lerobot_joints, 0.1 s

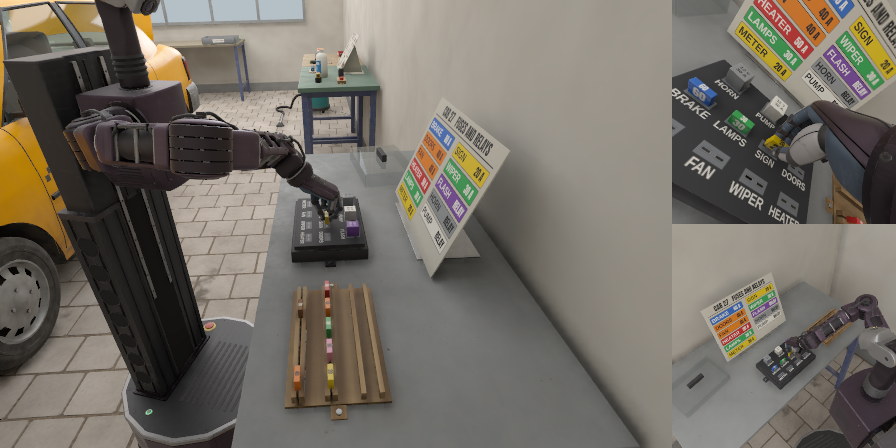R joints 100 24 -112 118 49 -66 92, 470 25 66, 2 1 -100, 96 29 2, 4, tips 12 32 104, 20 48 105, 5 48 105, -8 36 47, -18 35 43. Torso joints 620. Base. Camera 698 -755 526, -22 83 -51, 97 24 -2
{"j1.pos": 100.2, "j2.pos": 23.5, "j3.pos": -112.1, "j4.pos": 118.4, "j5.pos": 48.6, "j6.pos": -66.0, "j7.pos": 92.4, "grip.pos": 5, "thumb_x.pos": 12.1, "thumb_y.pos": 31.9, "thumb_z.pos": 104.4, "index_x.pos": 20.3, "index_y.pos": 48.3, "index_z.pos": 104.8, "middle_x.pos": 5.1, "middle_y.pos": 48.3, "middle_z.pos": 105.1, "ring_x.pos": -8.2, "ring_y.pos": 35.8, "ring_z.pos": 47.3, "little_x.pos": -18.4, "little_y.pos": 35.3, "little_z.pos": 43.0, "t1.pos": 619.9, "forward.pos": 0.0, "left.pos": 0.0, "turn_left.pos": 0.0}

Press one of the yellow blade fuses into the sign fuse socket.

{"j1.pos": 99.7, "j2.pos": 23.6, "j3.pos": -112.4, "j4.pos": 118.6, "j5.pos": 48.0, "j6.pos": -66.1, "j7.pos": 92.8, "grip.pos": 0, "thumb_x.pos": 20.1, "thumb_y.pos": 73.9, "thumb_z.pos": 74.4, "index_x.pos": 15.3, "index_y.pos": 26.3, "index_z.pos": 92.8, "middle_x.pos": 3.1, "middle_y.pos": 26.3, "middle_z.pos": 91.1, "ring_x.pos": -8.3, "ring_y.pos": 35.0, "ring_z.pos": 47.9, "little_x.pos": -18.4, "little_y.pos": 34.3, "little_z.pos": 44.0, "t1.pos": 619.7, "forward.pos": 0.0, "left.pos": 0.0, "turn_left.pos": 0.0}
